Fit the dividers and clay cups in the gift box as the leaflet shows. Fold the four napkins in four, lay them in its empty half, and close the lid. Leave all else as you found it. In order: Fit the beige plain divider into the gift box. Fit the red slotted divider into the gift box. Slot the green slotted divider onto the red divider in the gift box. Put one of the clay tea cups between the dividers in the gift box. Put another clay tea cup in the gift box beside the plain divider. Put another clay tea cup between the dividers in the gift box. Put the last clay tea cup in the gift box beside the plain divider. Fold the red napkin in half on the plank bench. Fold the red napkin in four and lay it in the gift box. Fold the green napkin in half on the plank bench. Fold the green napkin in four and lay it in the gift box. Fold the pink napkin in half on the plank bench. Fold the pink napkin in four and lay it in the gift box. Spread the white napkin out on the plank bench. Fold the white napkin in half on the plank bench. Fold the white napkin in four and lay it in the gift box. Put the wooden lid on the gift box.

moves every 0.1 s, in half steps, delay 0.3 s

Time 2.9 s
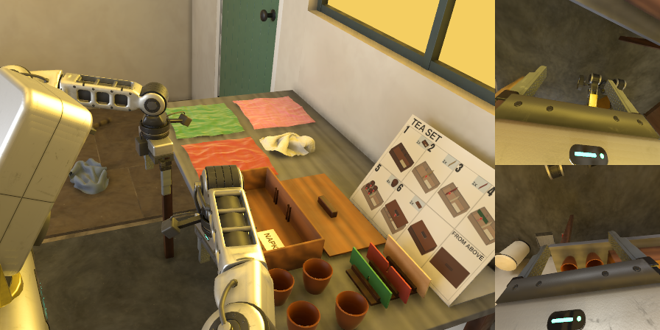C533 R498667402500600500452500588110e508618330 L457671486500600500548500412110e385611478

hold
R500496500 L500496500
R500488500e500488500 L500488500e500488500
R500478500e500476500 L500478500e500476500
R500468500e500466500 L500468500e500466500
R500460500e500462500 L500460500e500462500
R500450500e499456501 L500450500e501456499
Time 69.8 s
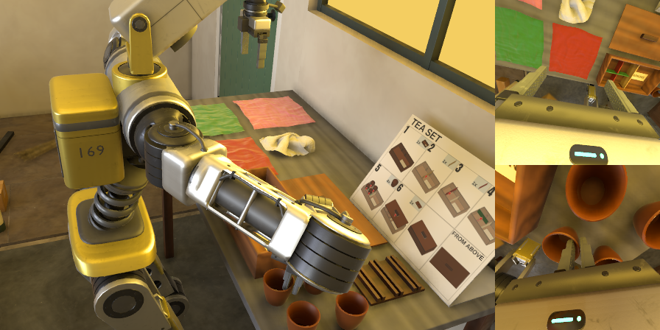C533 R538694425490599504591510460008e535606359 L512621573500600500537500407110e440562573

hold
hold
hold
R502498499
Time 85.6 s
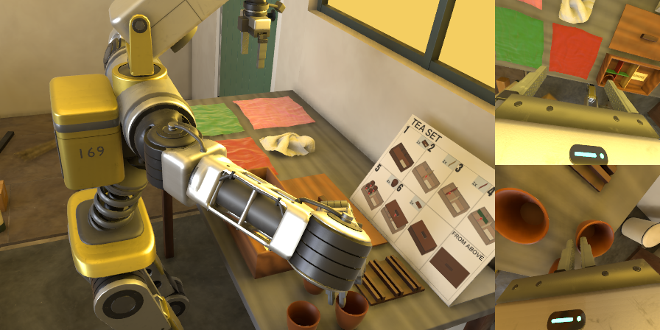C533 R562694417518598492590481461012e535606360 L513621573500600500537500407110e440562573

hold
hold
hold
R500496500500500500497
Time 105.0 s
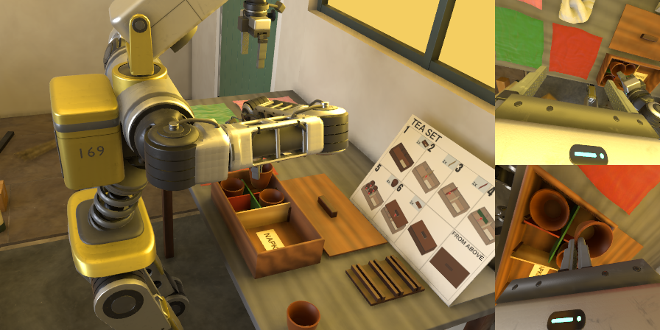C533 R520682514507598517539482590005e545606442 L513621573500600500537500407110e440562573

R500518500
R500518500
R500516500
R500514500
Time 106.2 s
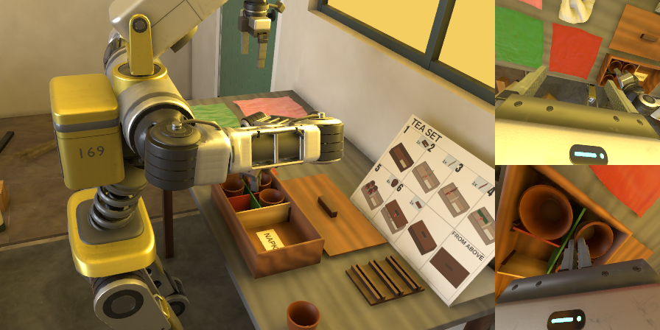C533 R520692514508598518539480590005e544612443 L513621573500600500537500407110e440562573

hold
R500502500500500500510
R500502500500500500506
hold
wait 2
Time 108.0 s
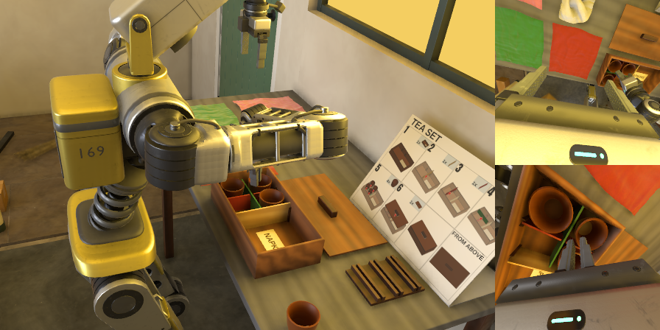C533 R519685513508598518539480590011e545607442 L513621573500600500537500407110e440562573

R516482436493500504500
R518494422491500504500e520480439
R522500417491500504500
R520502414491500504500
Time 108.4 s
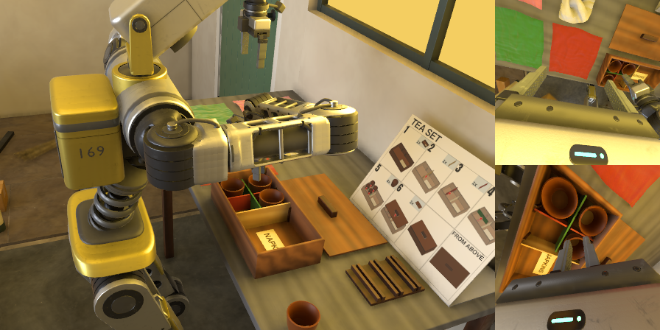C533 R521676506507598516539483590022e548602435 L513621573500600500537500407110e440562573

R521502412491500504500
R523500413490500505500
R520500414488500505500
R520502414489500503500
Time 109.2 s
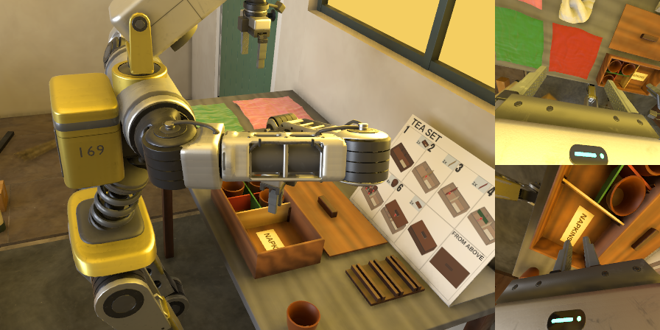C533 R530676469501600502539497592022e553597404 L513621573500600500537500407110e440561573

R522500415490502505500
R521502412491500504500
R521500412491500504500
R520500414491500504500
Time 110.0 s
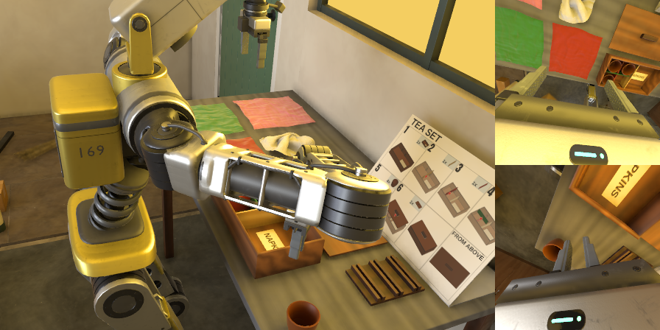C533 R539676431495599489540512591022e542597369 L513621573500600500537500407110e440561573

R514528466
R509530482e495522495
R507530491e499518496
R505522495e503512505
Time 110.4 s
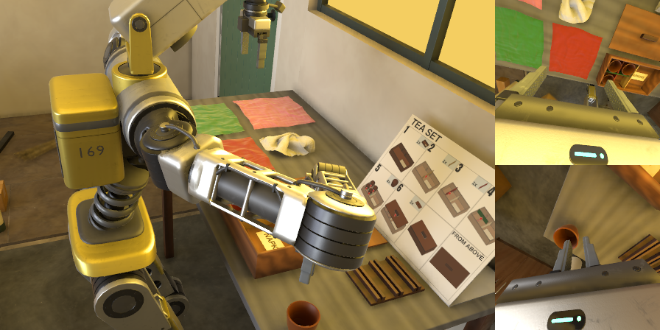C533 R543678416493598483539518590022e535598360 L512621572500600500537500407110e440561573

R502514499
R502506501
hold
R500500500
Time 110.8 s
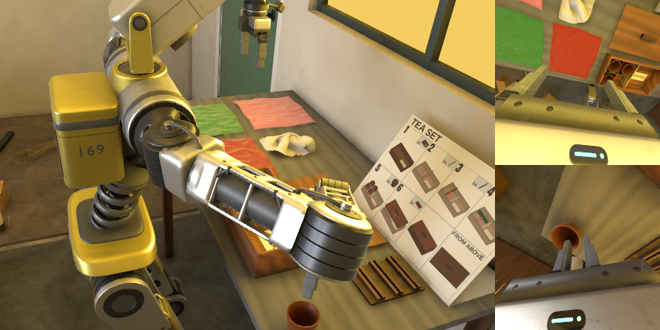C533 R545684414492598482539519590022e535601359 L513621573500600500537500407110e440561573

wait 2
R500504500
R501508498
R499512498
R497518497
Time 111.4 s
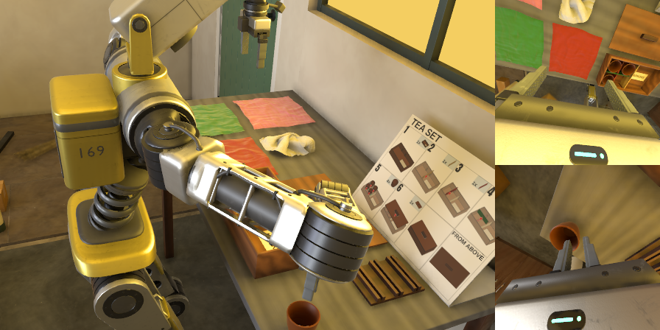C533 R545685414493598482539519590022e535602359 L513621573500600500537500407110e440561573

R499522496
R499524496
R497524495
R499520498
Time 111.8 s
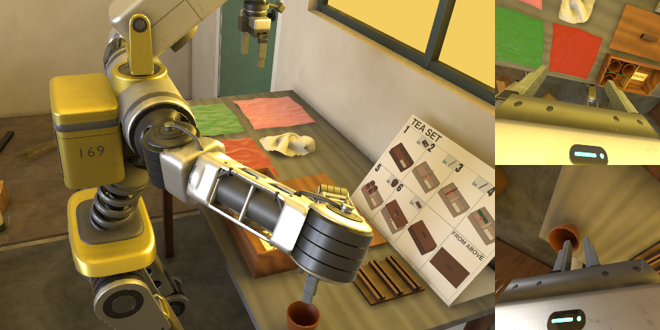C533 R545688413493598482539519590022e535603359 L512621573500600500537500407110e440561573

R501514498
R501510498
hold
hold
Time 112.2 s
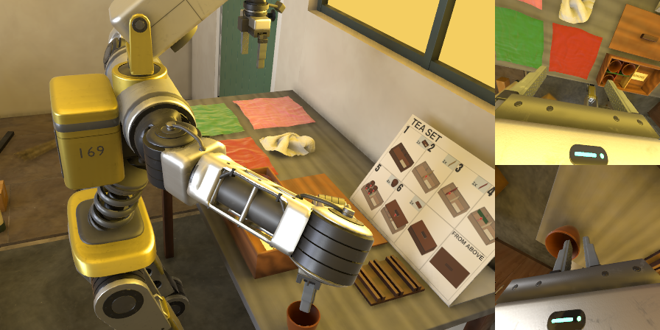C533 R545693412493598482539519590022e536605360 L513621573500600500537500407110e440561573

hold
R500500500500500500495
hold
R500500500500500500495
hold
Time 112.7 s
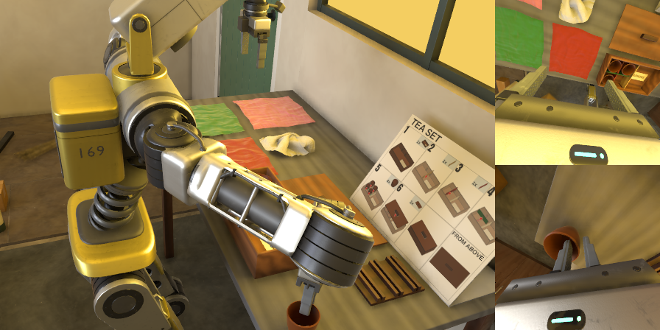C533 R545694412493598482539519590022e536605360 L513621573500600500537500407110e440561573

R500500500500500500496
hold
R500500500500500500497
hold
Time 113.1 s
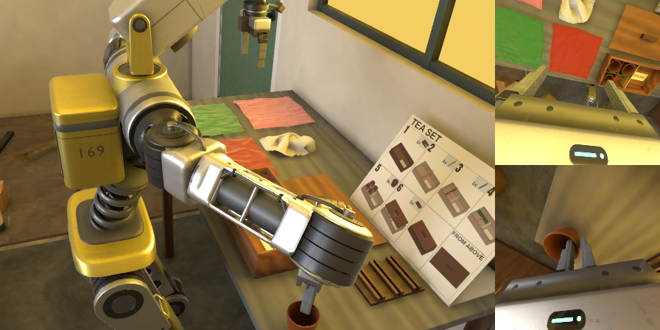C533 R545694412493598482539519590013e536605360 L513621573500600500537500407110e440561573

hold
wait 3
R500496500
R500490500
R500482500
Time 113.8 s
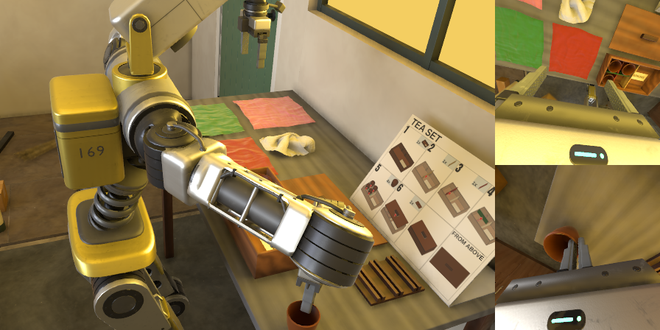C533 R545694412493598482539519590006e536605360 L513621573500600500537500407110e440561573

R500476500
R500468500
R499462502
R498456506
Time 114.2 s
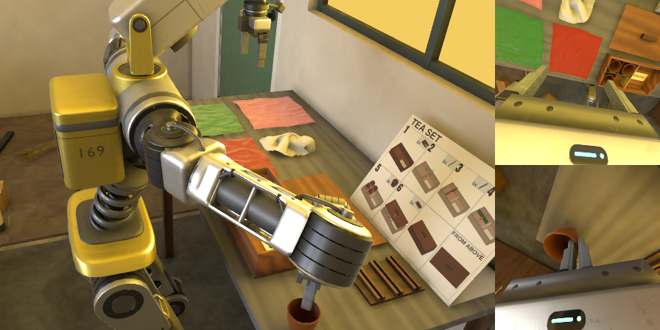C533 R545691412493598483539519590006e535604359 L513621573500600500537500407110e440561573

R496452507
R495446511
R495444519
R489452530
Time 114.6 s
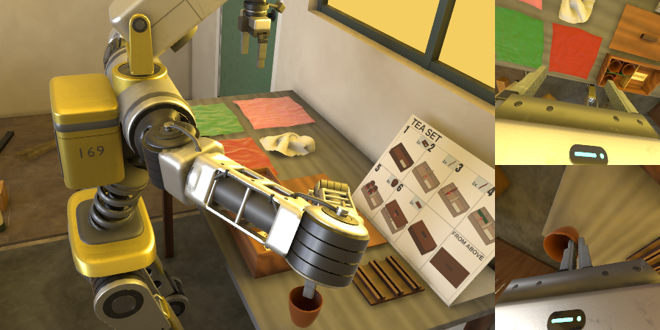C533 R545683413493598483539519590006e533602357 L513621573500600500537500407110e440561573

R484462543
R479476560
R475488572
R473496580
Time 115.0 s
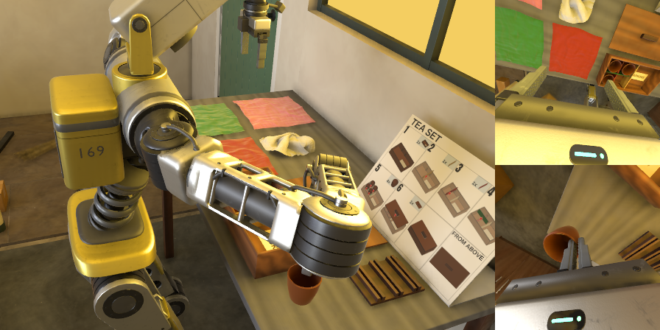C533 R543672418493598482539519590006e534599358 L513621573500600500537500407110e440561573

R471498585
R470500585e541492591
R470500585e534492593
R471500585e527496595
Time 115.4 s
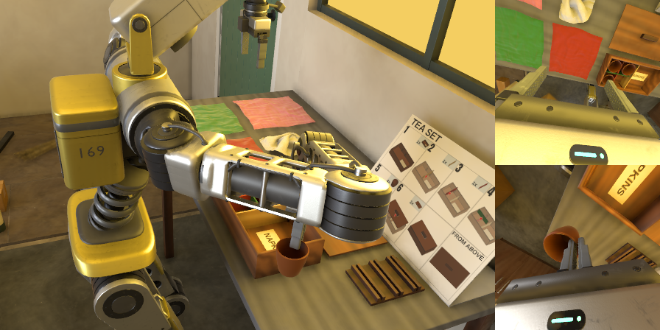C533 R537669434493598482539519590006e543596372 L513621573500600500537500407110e440561573

R470500585
R470500585
R471500585
R470500583
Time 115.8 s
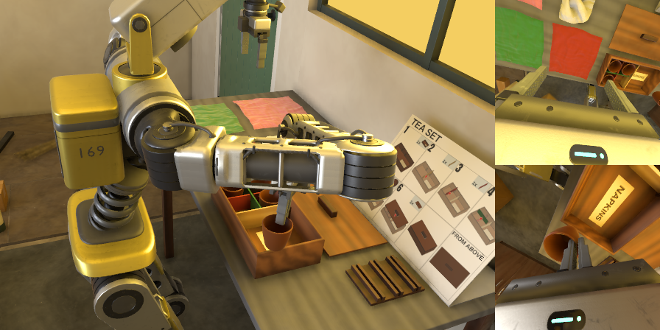C533 R530669455493598482539519590006e552595398 L513620573500600500537500407110e440561573

R470500583
R471498585
R471500585
R471502579e476502583
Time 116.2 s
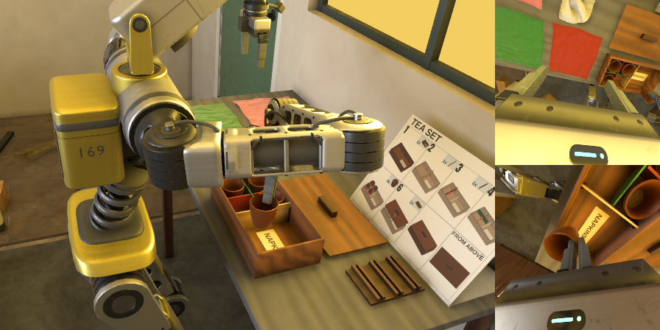C533 R524669471492598482539520590006e553597414 L513621573500600500537500407110e440561573

R473504573
R479510560
R485518546
R489524530
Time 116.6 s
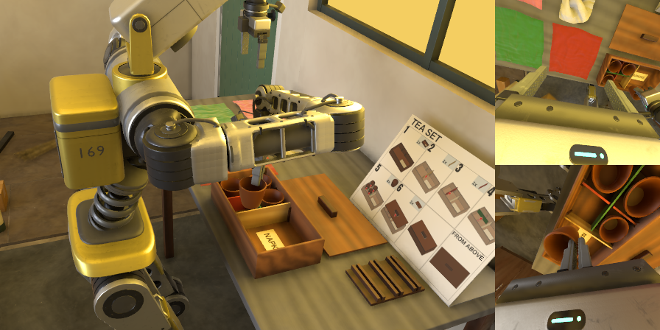C533 R517670490493598482539520590006e549598433 L513621573500600500537500407110e440561573

R493530519
R496528513
R498524508500498500500
R498518506
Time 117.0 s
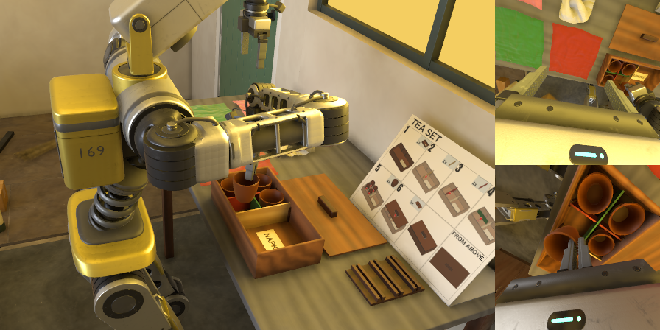C533 R514674499492598482539519590006e545601443 L513621573500600500537500407110e440561573

R497512503
hold
hold
hold
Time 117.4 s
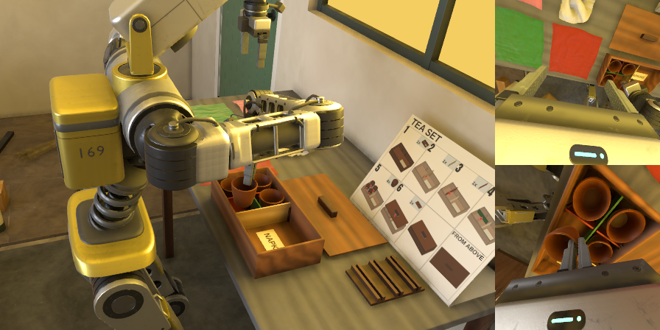C533 R513679501493598482539519590006e543605446 L513621573500600500537500407110e440561573

R502502501
R502504501
R500508500
R500512500
R500516500
R500520500
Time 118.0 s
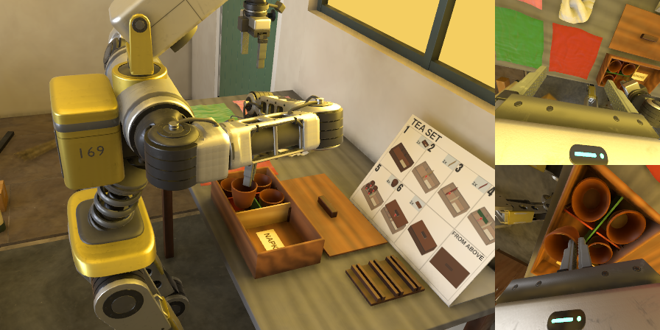C533 R513680501492598482539519590006e543605446 L513621573500600500537500407110e440561573

R500520500
R500520500
R502520501500502500500
R502518501
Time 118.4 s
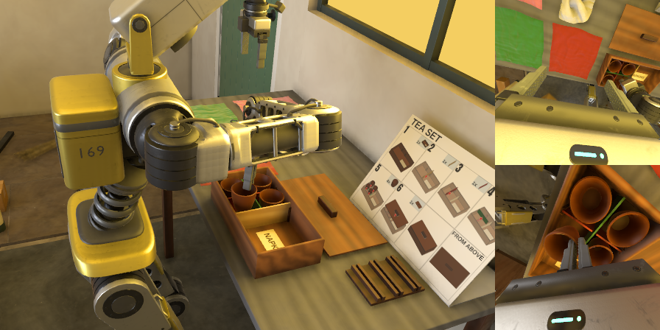C533 R514683501493598482539519590006e543607446 L513621573500600500537500407110e440562573

R500516500
R500516500
R500514500
R500512500
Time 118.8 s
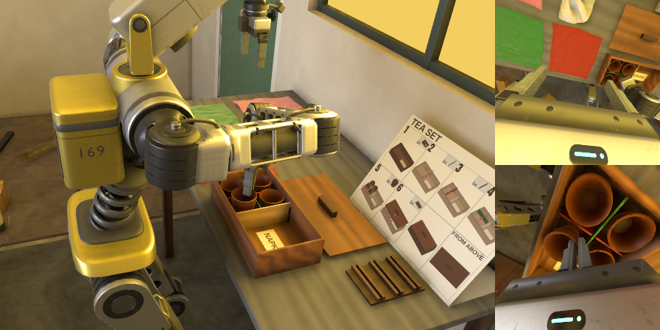C533 R514688501492598482539519590006e542610447 L513621573500600500537500407110e440561573

R500510500
R500508500
R500506500
R500506500
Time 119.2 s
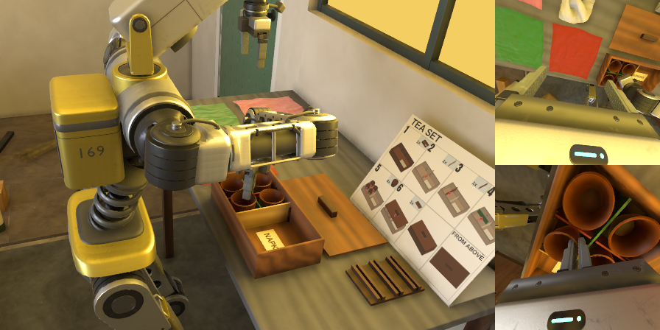C533 R514691501492598482539519590006e542612447 L513621573500600500537500407110e440561573

hold
R500502500
hold
hold
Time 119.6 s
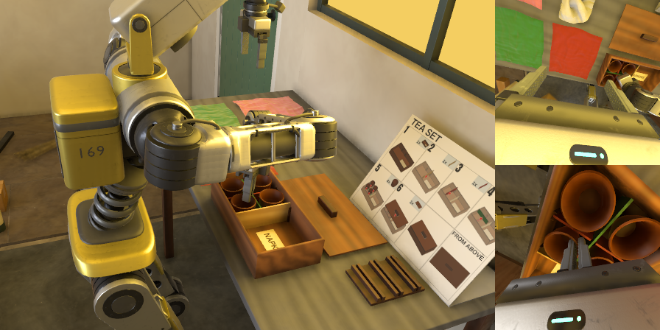C533 R514693501492598482539519590006e542613447 L513621573500600500537500407110e440561573

R500502500500500500510
R500502500500500500505
hold
hold
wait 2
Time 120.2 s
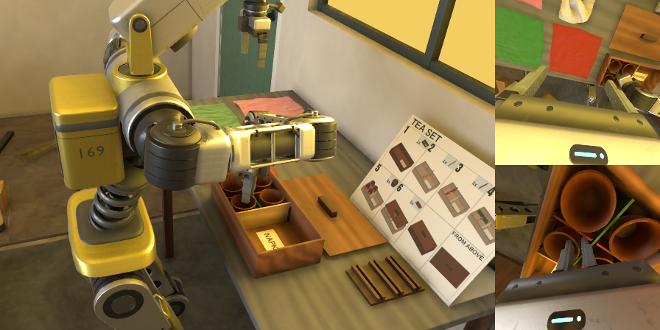C533 R514693501492598482539519590011e541613447 L512621573500600500537500407110e440561573

R502496501
R502492501
R501488502
R501482502
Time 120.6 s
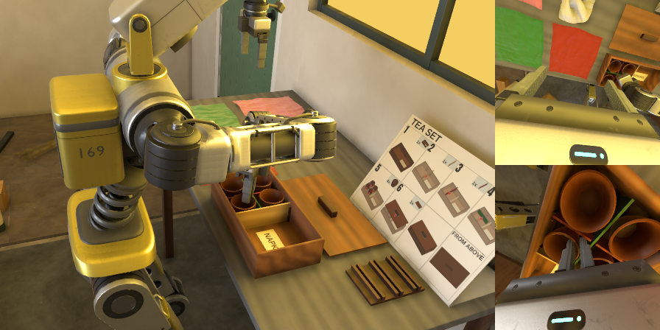C533 R514693501492598482539519590011e541613447 L512621573500600500537500407110e440562573

R501474502
R501468502
R502460501
R503454497500500500523
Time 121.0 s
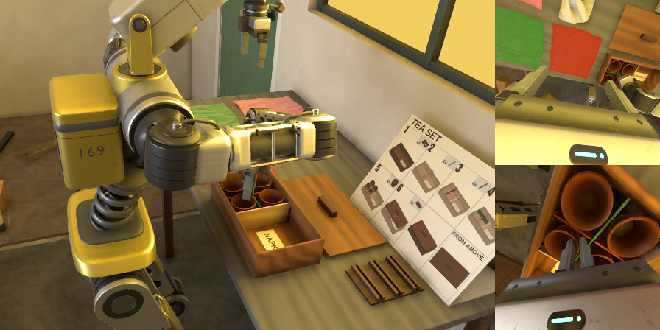C533 R514690501492598482539519590011e542611447 L513621573500600500537500407110e440561573

R504452485502504501500
R506452473502508499500
R513462456501512498500
R515472442502516499500
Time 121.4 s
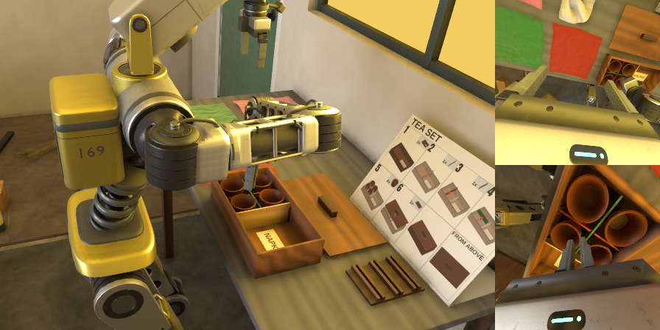C533 R515682501493598482539519590011e543607446 L513621573500600500537500407110e440561573

R516480430503522497500
R518484422504524495500
R519486418504526495500
R519486418503526497500e514476408
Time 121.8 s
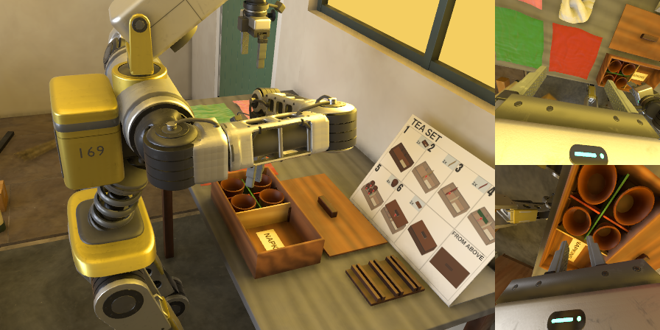C533 R517673490492599486549516586034e550600431 L513621573500600500537500407110e440562573

R521486419503524497500
R521486419504524495500
R519486418504526495500
R519486418503526497500
